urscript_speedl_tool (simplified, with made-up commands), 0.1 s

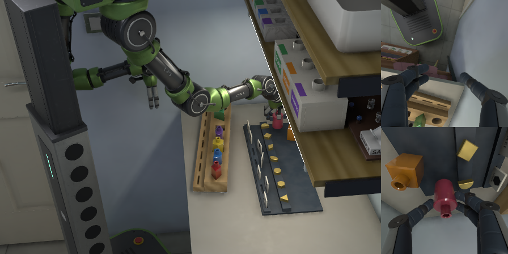R 291 1225 1741, 3 91 41, -100 0 8, 36, tips 0 -26 145, 12 27 147, -12 26 147. L -219 1169 1813, 0 100 0, -19 0 98, 60, tips 0 39 145, 12 -38 146, -12 -38 146. Base. Camera 2108, -3 59 81, 100 5 0

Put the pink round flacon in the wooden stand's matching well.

right: speedl(in_tool([-0.099, 0.174, -0.030, 0.00, 0.00, 0.00]), a=5)
right: rq_move(212)
right: set_thumb([0.000, 0.000, 0.000])
right: set_index([0.000, 0.000, 0.000])
right: set_middle([0.000, 0.000, 0.000])
left: speedl(in_tool([0.000, 0.000, 0.000, 0.00, 0.00, 0.00]), a=5)
left: rq_move(134)
left: set_thumb([0.000, 0.000, 0.000])
left: set_index([0.000, 0.000, 0.000])
left: set_middle([0.000, 0.000, 0.000])
set_base([0.000, 0.000, 0.00])
